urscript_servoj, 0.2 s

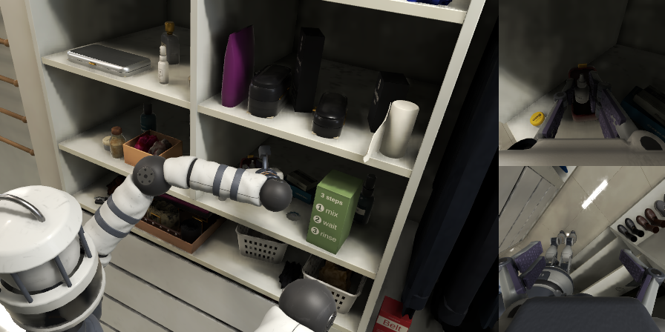R joints 170 31 49 82 -38 -104 35, 345 -220 1155, 0 0 -100, 0 -100 0, 120. L joints 155 10 41 69 -98 -114 -78, 461 338 1221, 10 94 -33, 99 -11 0, 24. Torso joints 430. Camera 151 -506 1786, 28 80 -53, 95 -29 8
servoj([2.9624, 0.5484, 0.8567, 1.4229, -0.6609, -1.8141, 0.6165]) # right
rq_move(0) # right
servoj([2.7028, 0.1819, 0.7139, 1.2048, -1.7040, -1.9863, -1.3600]) # left
rq_move(205) # left
set_torso([0.430])

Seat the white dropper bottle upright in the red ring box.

servoj([2.9582, 0.5478, 0.8558, 1.4220, -0.6605, -1.8131, 0.6155]) # right
servoj([2.6976, 0.1724, 0.6758, 1.2320, -1.6765, -1.9612, -1.3165]) # left
rq_move(210) # left
